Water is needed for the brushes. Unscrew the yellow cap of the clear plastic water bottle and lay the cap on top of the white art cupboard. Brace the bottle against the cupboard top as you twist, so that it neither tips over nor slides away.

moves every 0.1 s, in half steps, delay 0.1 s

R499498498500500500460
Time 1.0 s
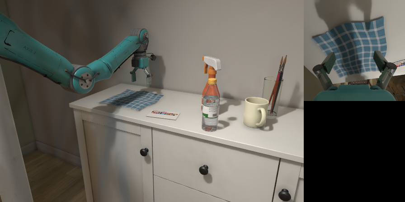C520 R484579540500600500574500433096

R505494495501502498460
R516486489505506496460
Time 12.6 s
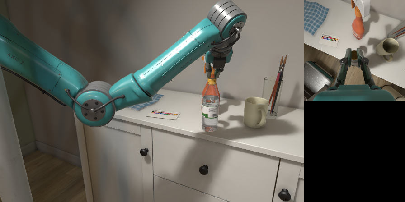C520 R549545441506574567600500491014

R496492499
R496492499
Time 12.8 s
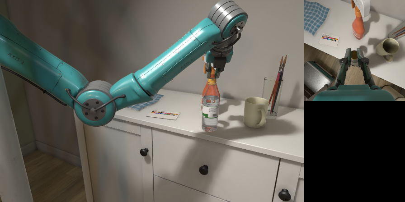C520 R549544441506574567600500491028

hold
hold
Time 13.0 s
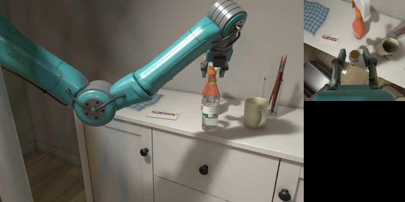C520 R549544441506574567600500491048

R498496501
hold
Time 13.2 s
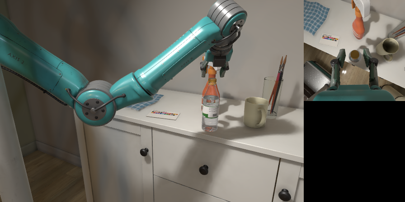C520 R549544441506574567600500491048

hold
R498496499
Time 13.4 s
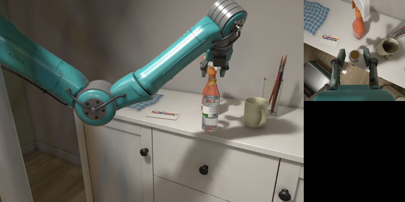C520 R549544441506574567600500491048

hold
R498494499
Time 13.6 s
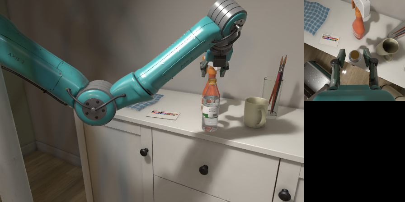C520 R549544441506574567600500491048

hold
hold
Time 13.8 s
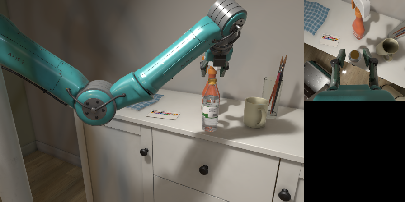C520 R549543441506574567600500491048

hold
R498504499500510500500
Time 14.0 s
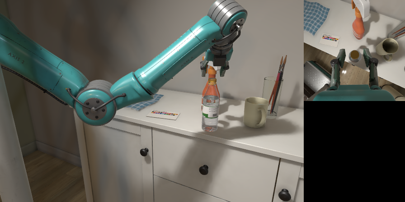C520 R549543441507574567599500490048

R498510499500520500500
R496510499500528500500
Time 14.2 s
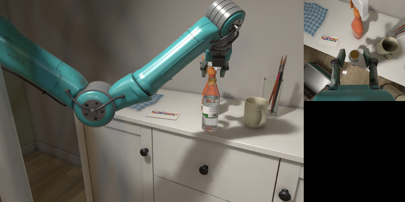C520 R549545441513574566598500481048

R496506499502534499500
R496506499502536499500
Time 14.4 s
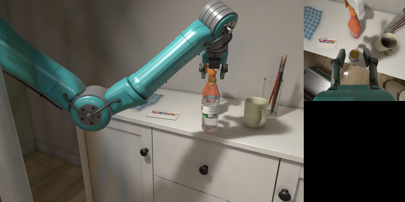C520 R549546441519574564596500471048

R498506501500536500500
R498504501499536498500
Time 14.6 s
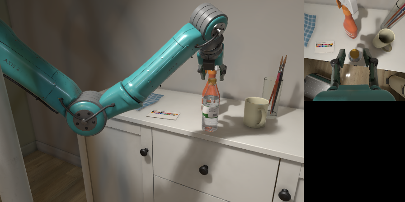C520 R549547441530574560589500455048

R496500499499536498500
R496498499500536500500
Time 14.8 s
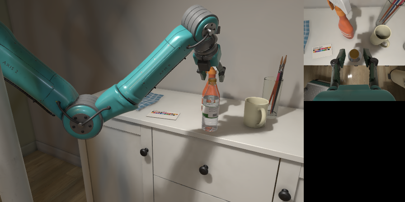C520 R549547441539574555582500443048

R498496501500536500500
R496498501500536500500
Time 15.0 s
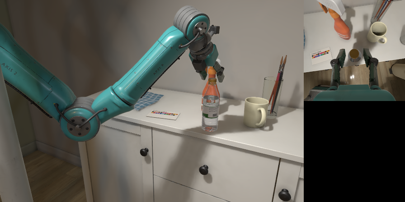C520 R549547441544574551575500434048

R496496501500536500500
R496498501500536500500
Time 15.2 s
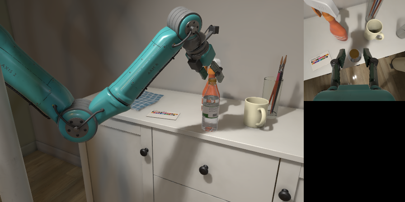C520 R548547441550574544566500425048

R498498501500536500500
R498498501500536500500
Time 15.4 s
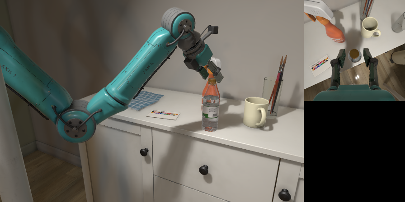C520 R549547441556574537554501416048

R498496501500536500500
R496498501499536498500
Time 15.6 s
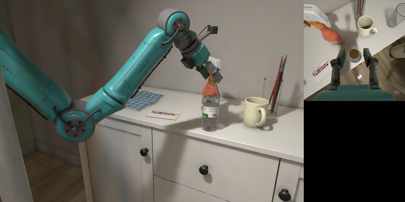C520 R549547442562574527539501408048

R496498501498534499500
R498496501498528501500
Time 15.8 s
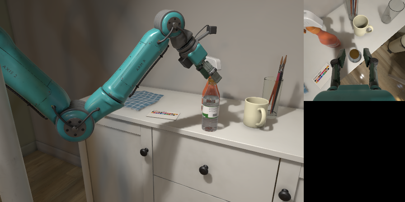C520 R548547442564574520530500405048

R498496501500520500500
R498498499500510500500
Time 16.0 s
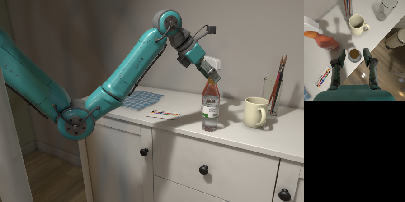C520 R548547442565574515522500402048

hold
hold
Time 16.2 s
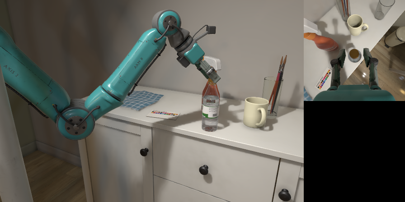C520 R548547442565574514521500402048

R498496499500500500460
R498496499500500500460
R500498500500500500460
R500498500
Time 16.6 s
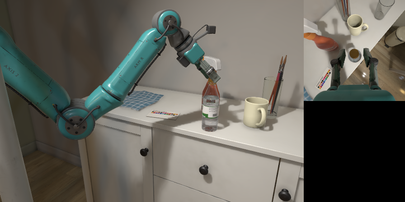C520 R548547442565574514521500402048

hold
R498496499500500500462
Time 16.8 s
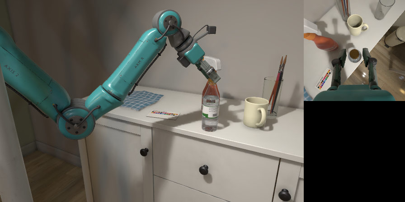C520 R548547442565574514521500402027

hold
hold
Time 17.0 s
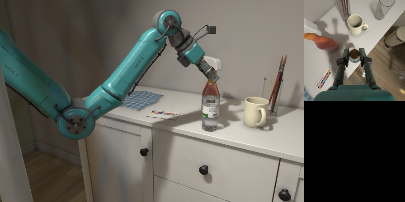C520 R548547442565574514521500402027

R498498499
R498502499
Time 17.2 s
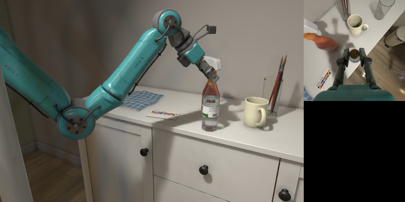C520 R548547442565574514521500402027

R498508499
R499510498501492502500
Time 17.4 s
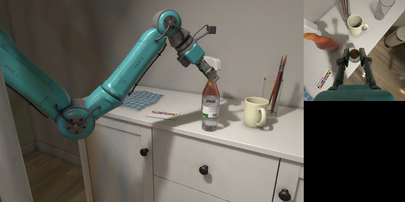C520 R548547442566574514521500402027

R499512498499482502500
R499512498499472502500
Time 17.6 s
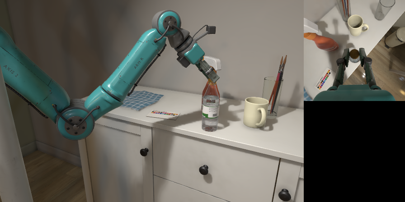C520 R548547442565574517525500403027

R499512498499466502500
R499512498501464502500
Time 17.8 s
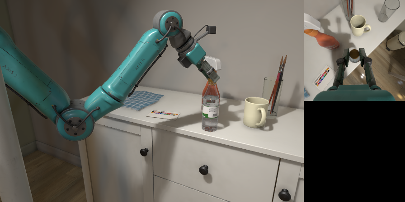C520 R548547442562574526539499408027

R499512498501464504500
R499512498499464504500
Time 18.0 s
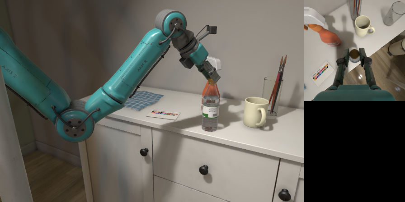C520 R549547442558574534551500414027

R499512498499462502500
R499512498499462502500
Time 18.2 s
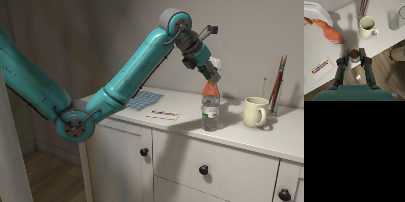C520 R549547442554574540559500420027

R499512498499464502500
R498512501499464502500
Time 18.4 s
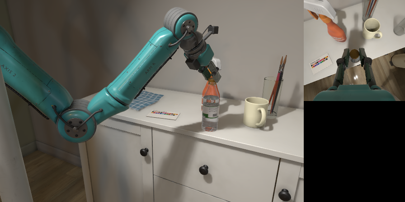C520 R549547441548574547570500429027

R498512501499462502500
R498512501499462502500
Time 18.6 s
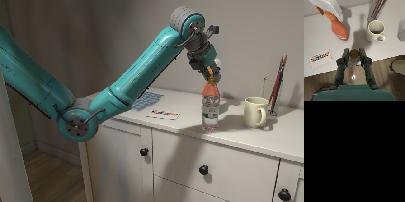C520 R549547441541574553579500439027

R498512499499462502500
R498512501499464502500
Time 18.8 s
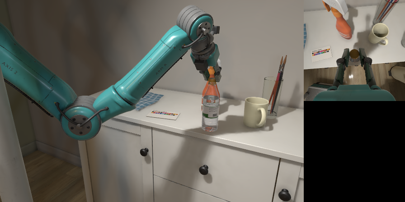C520 R549547441533574558587500451027

R498512501499464502500
R498512501499462502500
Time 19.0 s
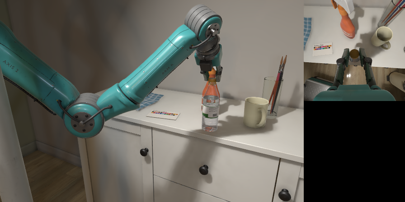C520 R549547441523574563594500466027

R498512501499464502500
R498512501498470501500
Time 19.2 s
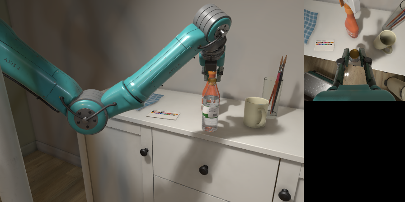C520 R549547441516574565597500476027

R498510501498476501500
R498504501500486500500
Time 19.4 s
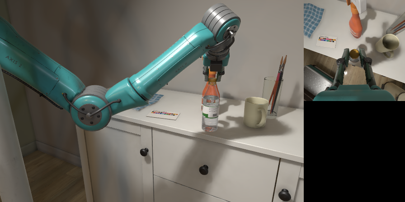C520 R549547441508574566599500488027

R498498499500494500521
hold
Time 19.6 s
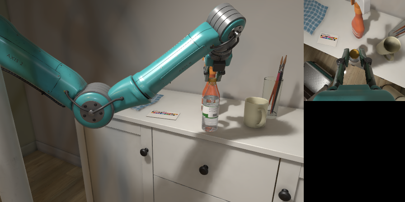C520 R549547441506574567600500491026

hold
R498496499
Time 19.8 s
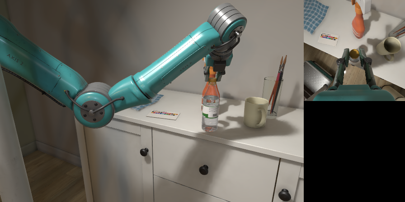C520 R549547441506574567600500491027

hold
hold
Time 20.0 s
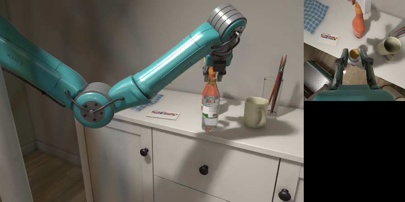C520 R549547441506574567600500491046

hold
hold
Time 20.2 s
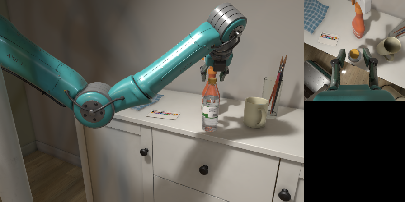C520 R549547441506574567600500491048

R496496501500510500500
R496496499500520500500
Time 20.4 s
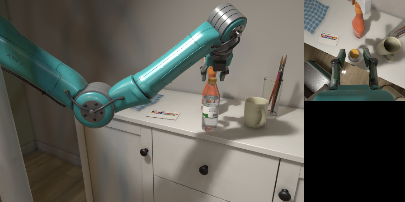C520 R549547441507574566599500490048

R496496499500528500500
R496498501500534500500
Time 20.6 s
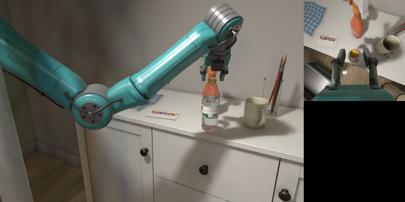C520 R549547441515575565597500478048

R496496501502538499500
R496496499502538499500
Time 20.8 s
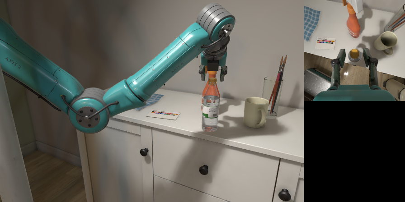C520 R549547441524574562593500464048

R498496499500536500500
R498498501500536500500
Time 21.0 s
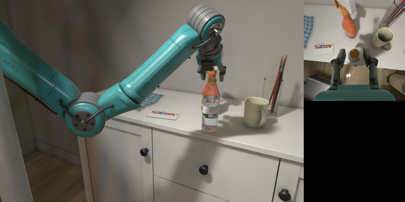C520 R549547441531574560589500454048

R496498501500536500500
R496496501500536500500
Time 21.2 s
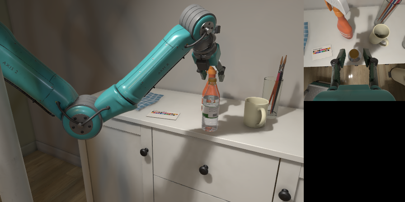C520 R549547441539574555582500442048

R496498501500536500500
R498498501499536498500
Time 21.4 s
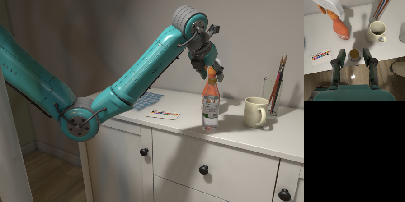C520 R549547441547574547570500429048

R498498501500536500500
R498496501500538500500
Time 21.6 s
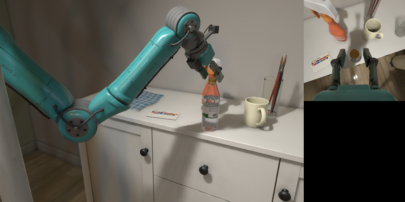C520 R549547441554574540560500420048

R496496501500538500500
R496498501500536500500
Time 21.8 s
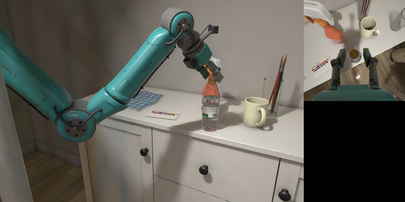C520 R549547442559574532547501412048

R498498501500536500500
R498496501498536499500
